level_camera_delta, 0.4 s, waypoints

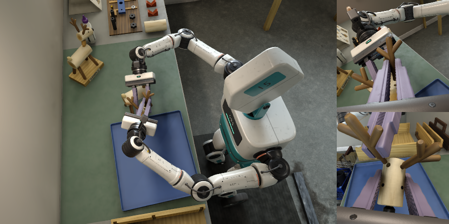R -124 1090 556, 10 40 -91, -98 19 -3, 43. L -106 1018 562, 11 40 91, 96 19 -20, 10. Base. Camera 1324, -1 89 45, 100 1 0

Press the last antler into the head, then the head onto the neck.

R500500500500500500490 L500501499500499501490 B500500500
